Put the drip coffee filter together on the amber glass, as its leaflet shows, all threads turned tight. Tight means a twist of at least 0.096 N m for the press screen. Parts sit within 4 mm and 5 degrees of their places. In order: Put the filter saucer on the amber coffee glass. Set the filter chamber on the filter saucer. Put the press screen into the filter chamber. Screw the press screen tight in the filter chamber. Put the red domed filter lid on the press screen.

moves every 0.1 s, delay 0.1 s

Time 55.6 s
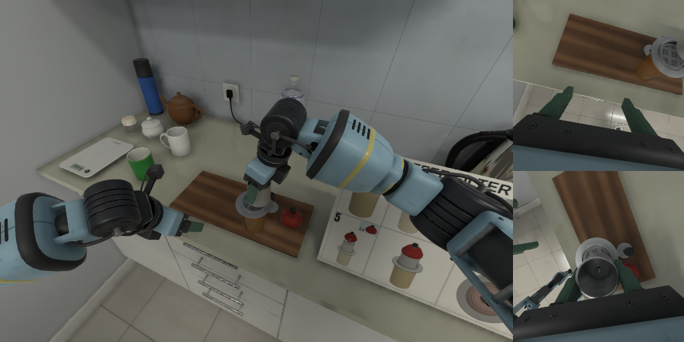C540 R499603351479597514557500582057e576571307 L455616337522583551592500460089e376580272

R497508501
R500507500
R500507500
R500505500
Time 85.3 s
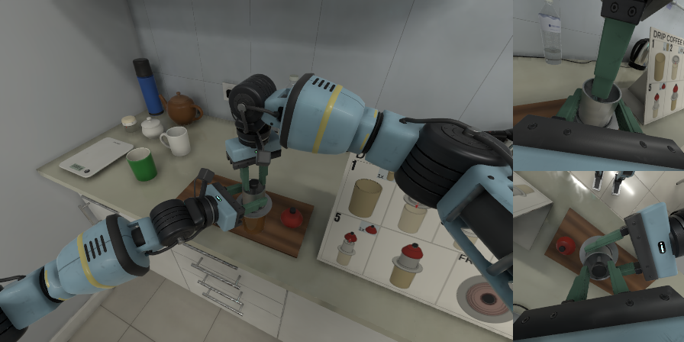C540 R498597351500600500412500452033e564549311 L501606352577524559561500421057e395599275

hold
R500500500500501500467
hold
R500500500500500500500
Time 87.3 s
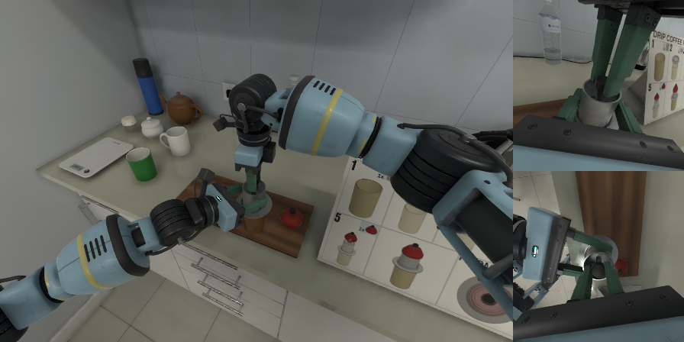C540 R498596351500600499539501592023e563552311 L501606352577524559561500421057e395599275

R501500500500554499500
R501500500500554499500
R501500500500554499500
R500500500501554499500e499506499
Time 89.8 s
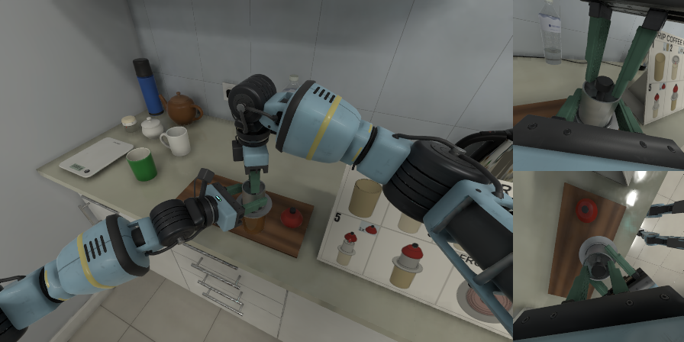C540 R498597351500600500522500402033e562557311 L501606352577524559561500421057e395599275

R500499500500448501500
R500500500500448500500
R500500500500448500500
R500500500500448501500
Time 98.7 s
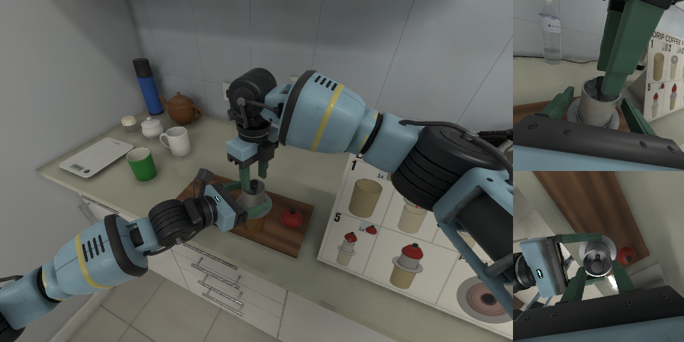C540 R498593351500600500569500572046e563550311 L499605351577524559561500421086e393599274

R519492511503512501500 L467497475498499502500
R525500514504516502500 L473511482494498506500
R527506515505517502500 L482526491490496511500
R527510514505517501500 L487533495488494513500
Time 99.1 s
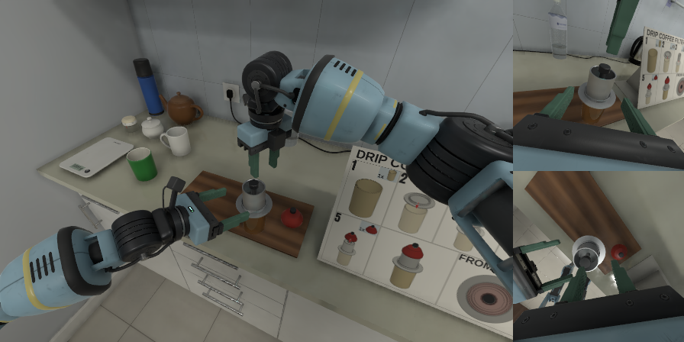C540 R505588355498600504580499560046e569548311 L487606342575530560563499422086e381594266

R524512510504517501500 L488534495488494513500e501499503
R519516504504517502500 L485531491488495513500
R516521498505518502500 L482529488488495513500
R514523497505518501500 L485529488488495512500
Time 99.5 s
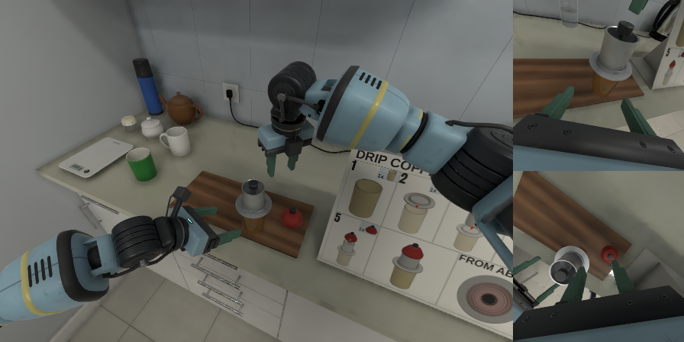C540 R516593359498599512593498537046e579552309 L480620339561554558569499428086e380594266

R513523498505517501500 L490530490489495512500
R513525499504517502500 L494524493492496509500
R513527499504517502500 L496516495494497506500
R512531498504516501500 L498509497
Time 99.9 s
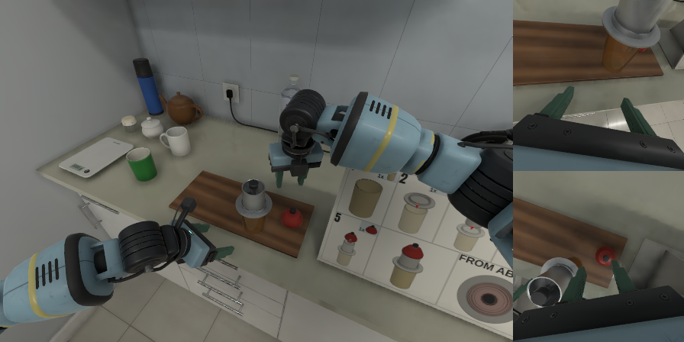C540 R522604358500598519599498510046e587558307 L476632334547571552574500433086e382595267

R510535498504514501500
R507532499503509501500
R504522500501504500500
R501511500
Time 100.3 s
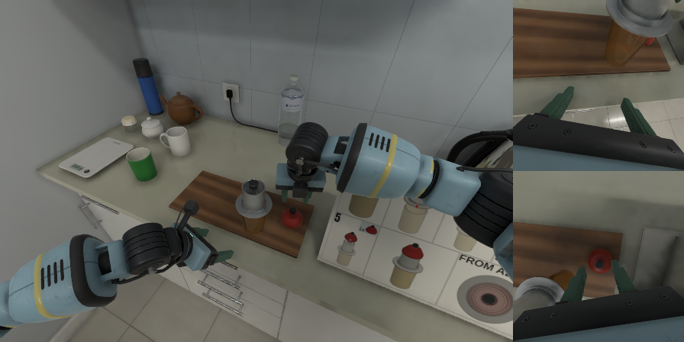C540 R526618358502597524599500490046e590566304 L475634333545574550575500434086e383595267

hold
hold
L500500500500500501500
hold
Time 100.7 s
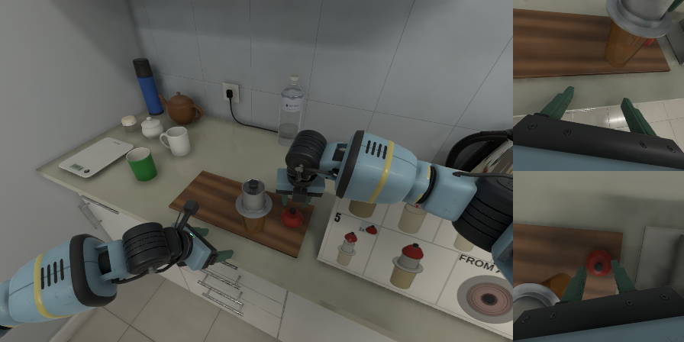C540 R526621358503597524599500489046e590567304 L475634333545574550575500434086e383595267

R500500500 L500500500500500500500
R500502500500500500487 L500500500
R499509500
R499517500500500501500
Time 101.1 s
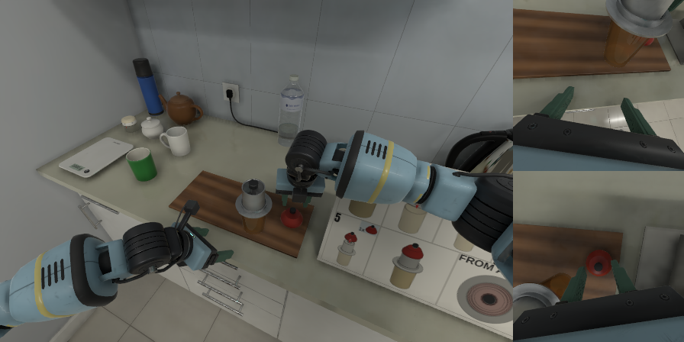C540 R526621358503597524599500489039e590567304 L475634333544574550575500434086e383595268

R499518500
R500513501
R499506501
hold
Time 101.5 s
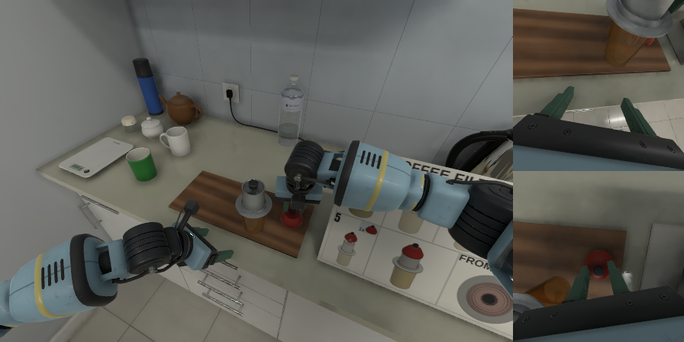C540 R526628358502597524599501489033e590570303 L475634333544574550575500434086e383595267

hold
hold
R500500499500500500467
hold
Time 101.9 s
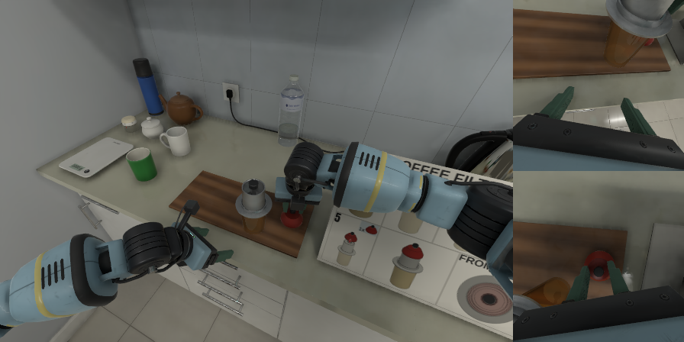C540 R526628358502597524599501489033e589571303 L475634334544574550575500434086e383595268

hold
hold
R500494501
R500483501
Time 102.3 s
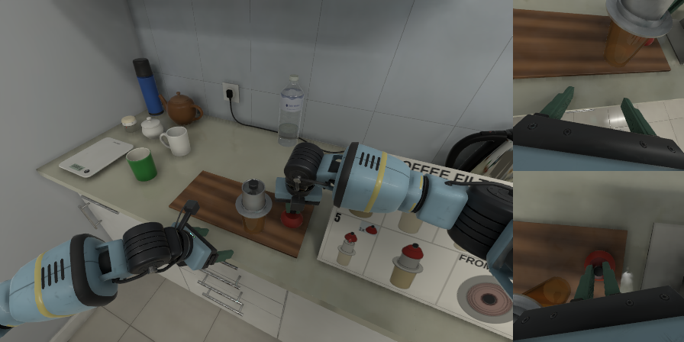C540 R526628358502597524599501489016e590571303 L475634333544574550575500434086e383595268

R499470498500498500500
R499460494500494500500
R497453490500489500500
R493451488500485500500
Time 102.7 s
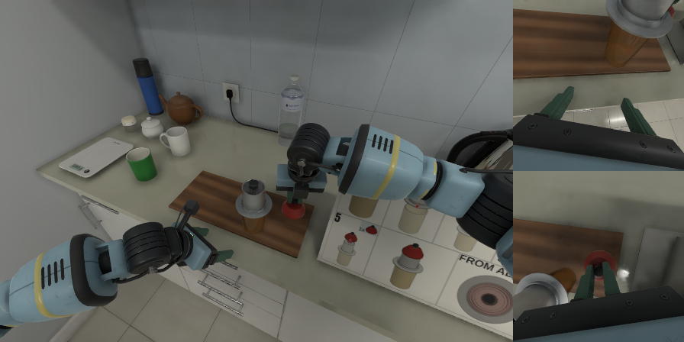C540 R525613356500597525600501495016e591565304 L475634333544574550575500434086e383595268

R489452486500483500500
R485453484499482500500
R481455484499483500500
R478458486500484500500
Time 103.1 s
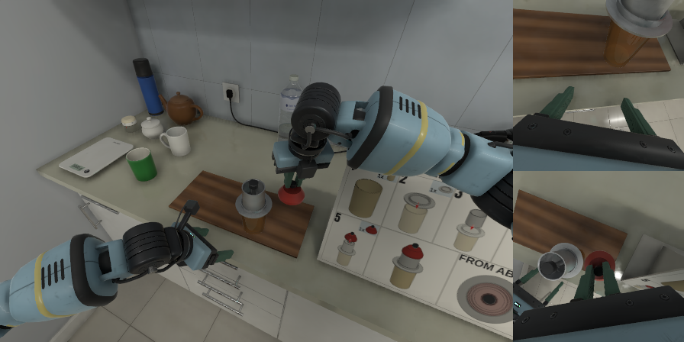C540 R520592350494597524598501521016e592556305 L475634334544574550575500434086e383595268

R478468490500487500500
R480483497500492500500
R485494501
R493498501500499500500
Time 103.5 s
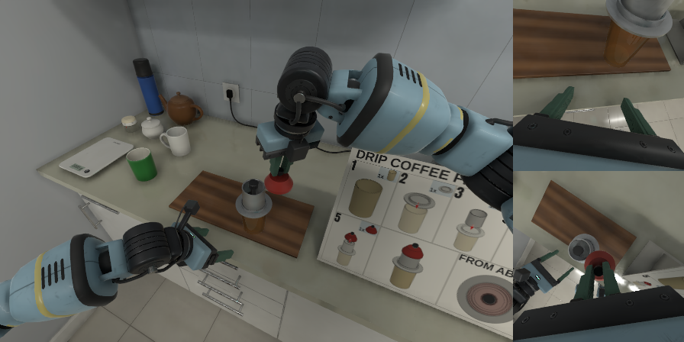C540 R511581346490597523593500537016e587549308 L475634334544574550575500434086e383595268

hold
hold
hold
R491502504
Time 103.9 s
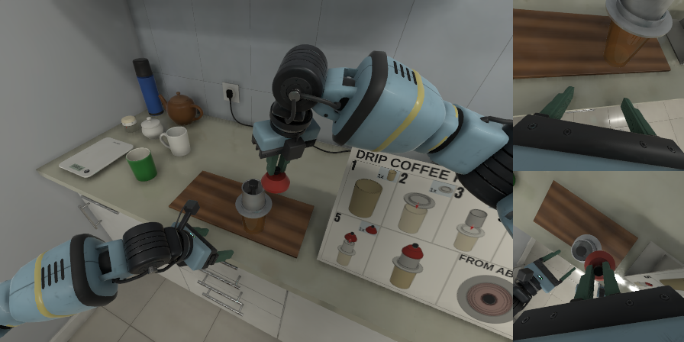C540 R510580346490597523593500538016e585548308 L475634333544574550575500434086e383595268

R482504508
R477505511
R476505511
R481507508
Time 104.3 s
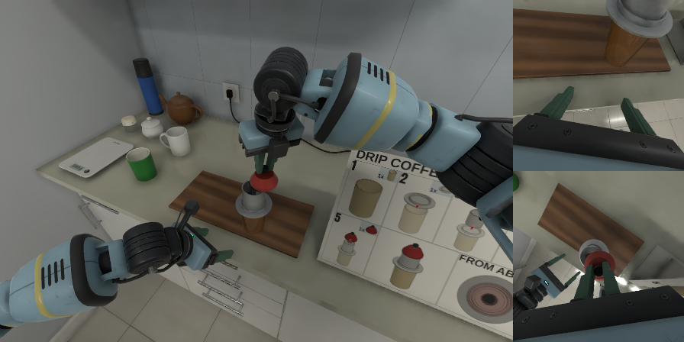C540 R502582350490597522593501537016e578548310 L475634333544574550575500434086e383595267

R488509505
R494511503
R499511501
R500509500
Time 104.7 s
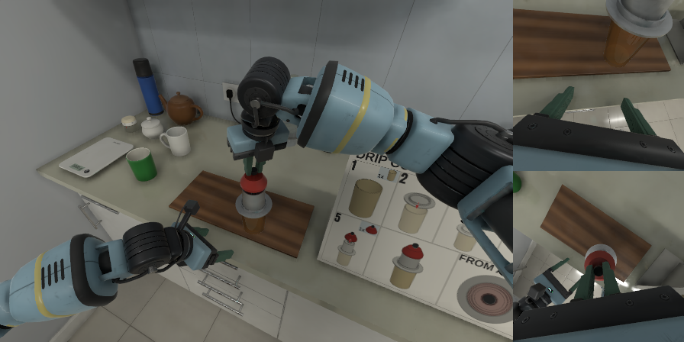C540 R497586352490597523593500537016e572550311 L475634333544574550575500434086e383595268

R500508500
R500507500
R500506500
R500504500
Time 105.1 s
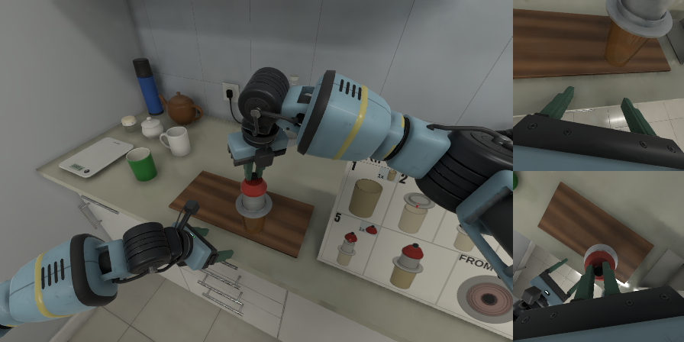C540 R497590352490597523593501537016e572552311 L475634333544574550575500434086e383595268

hold
hold
R501501500499500500530
hold
R500500500
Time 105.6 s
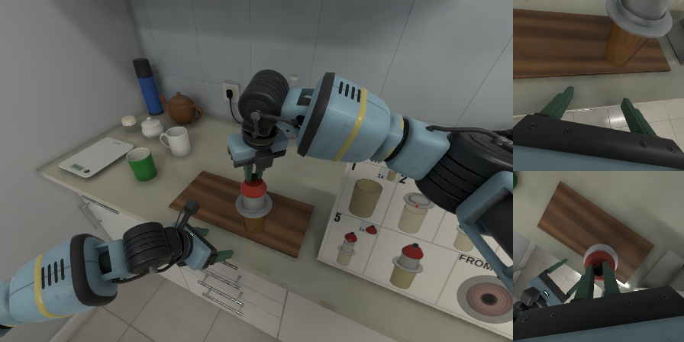C540 R497590352490597523593500537016e573552311 L475634334544574550575500434086e383595268

hold
hold
hold
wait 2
R501490499
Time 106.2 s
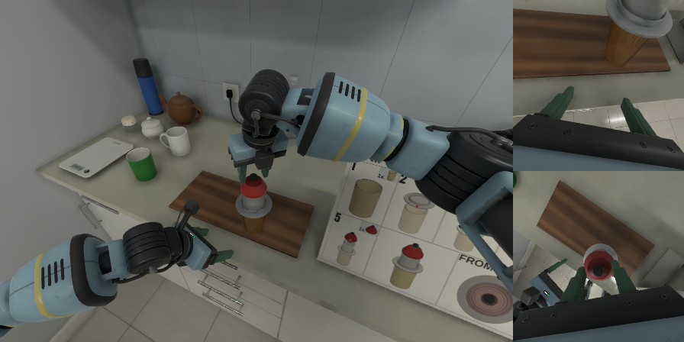C540 R498591352490597522593501537046e572552311 L475634333544574550575500434086e383595268

R501478497501500501518
R502467496504498502500
R503460495507497503539
R504454495509496504500
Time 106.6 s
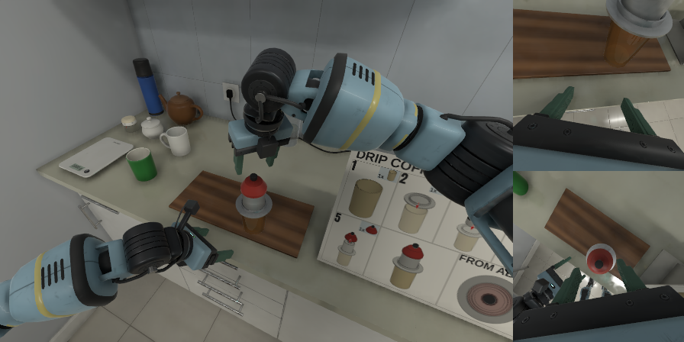C540 R498582351489596525592501539065e574548310 L475634333544574550575500434086e383595268

R504453495510495505532
R504454495510495505500
R503458495510495505500
R502468496507496504500
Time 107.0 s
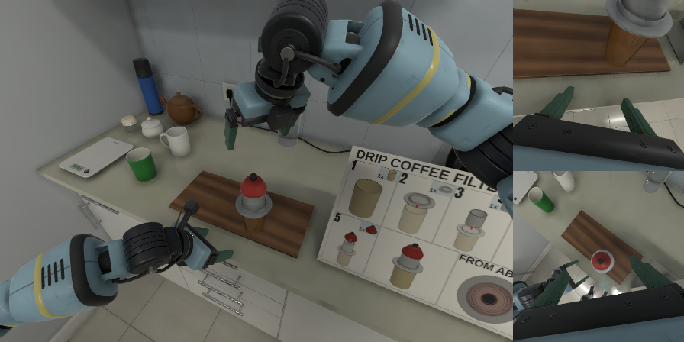C540 R500559348479590539589501546110e580540309 L475634334544574550575500434086e383595268

R502479498505498502500
R501489499
hold
hold
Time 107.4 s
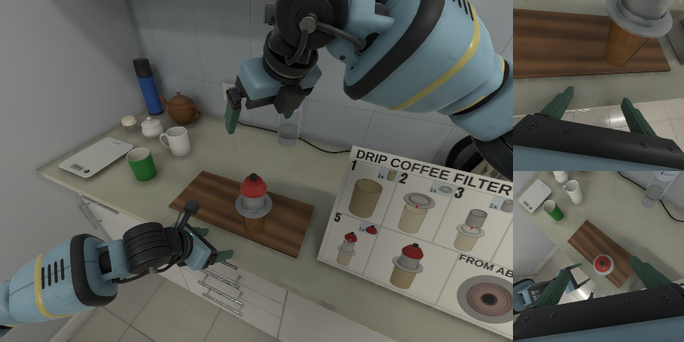C540 R501551347475586544588501548110e583536308 L475634333544574550575500434086e383595268

hold
hold
hold
hold
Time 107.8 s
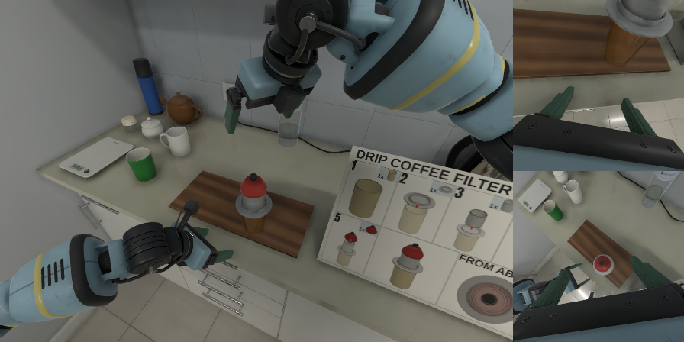C540 R501551347475586544588501548110e583536308 L475634333544574550575500434086e383595268

hold
hold
hold
hold
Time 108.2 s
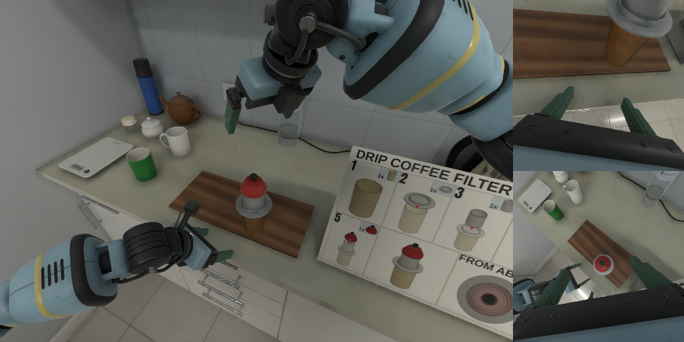C540 R501551347475586544588501548110e583536308 L475634333544574550575500434086e383595268

done
